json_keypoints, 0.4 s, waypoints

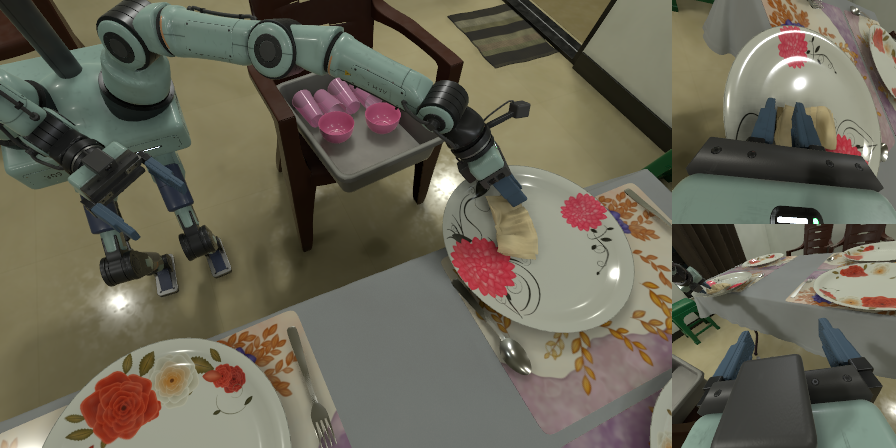R 315 130 826, 80 57 -18, 58 -82 0, 94. L 485 733 772, 57 55 -62, 82 -47 33, 25. Camera 715 265 1333, -45 21 -87, 38 92 2
{"right": {"points": [218.9, 62.2, 847.5, 282.8, 176.6, 825.8, 348.1, 83.7, 826.1]}, "left": {"points": [417.3, 667.8, 846.4, 503.8, 722.7, 779.9, 466.6, 744.0, 764.7]}}

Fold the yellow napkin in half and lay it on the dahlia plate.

{"right": {"points": [218.7, 62.2, 847.5, 282.6, 176.6, 825.8, 348.0, 83.7, 826.1]}, "left": {"points": [408.6, 660.7, 857.2, 496.9, 714.7, 791.5, 456.1, 738.1, 774.8]}}
